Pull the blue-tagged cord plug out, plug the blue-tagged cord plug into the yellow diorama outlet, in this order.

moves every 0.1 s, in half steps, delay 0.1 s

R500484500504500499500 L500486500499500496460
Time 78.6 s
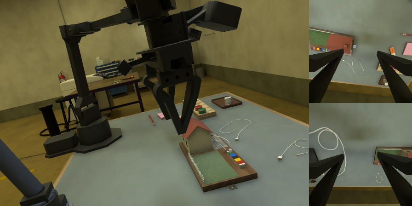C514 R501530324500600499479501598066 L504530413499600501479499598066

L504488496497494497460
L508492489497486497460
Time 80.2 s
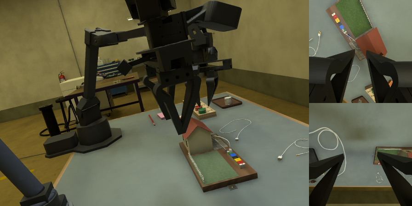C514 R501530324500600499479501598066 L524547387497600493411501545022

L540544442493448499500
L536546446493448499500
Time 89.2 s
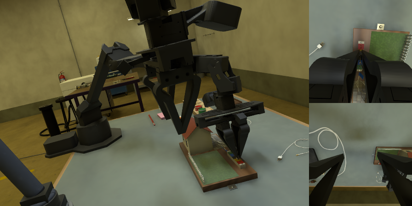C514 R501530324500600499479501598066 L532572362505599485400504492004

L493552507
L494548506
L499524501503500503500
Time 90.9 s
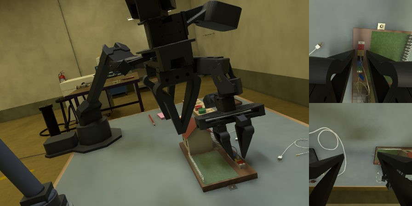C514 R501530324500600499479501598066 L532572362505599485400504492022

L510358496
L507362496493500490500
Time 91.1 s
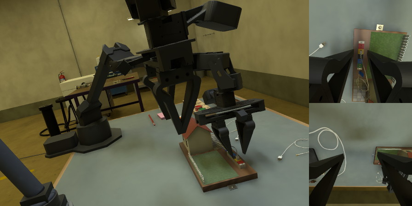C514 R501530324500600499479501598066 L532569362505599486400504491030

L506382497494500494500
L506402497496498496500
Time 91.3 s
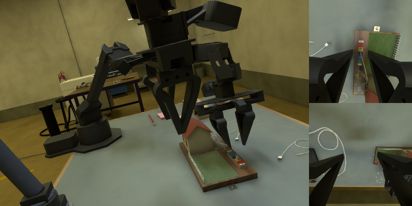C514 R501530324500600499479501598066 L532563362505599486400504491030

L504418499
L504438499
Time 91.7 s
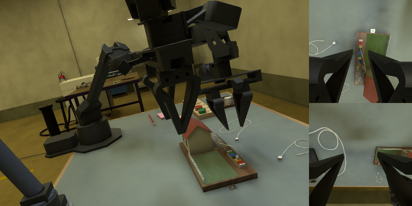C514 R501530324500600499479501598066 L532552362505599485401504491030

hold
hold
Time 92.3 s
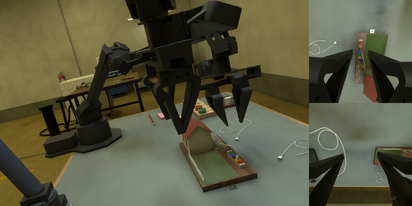C514 R501530324500600499479501598066 L532551362506599485401504491030

hold
hold
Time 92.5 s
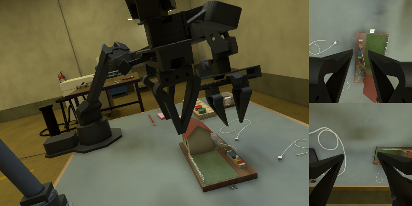C514 R501530324500600499479501598066 L532551362506599485401504491030

hold
hold
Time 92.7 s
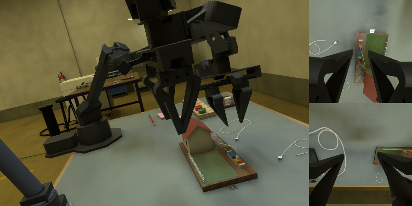C514 R501530324500600499479501598066 L532551362506599485401504491030

done
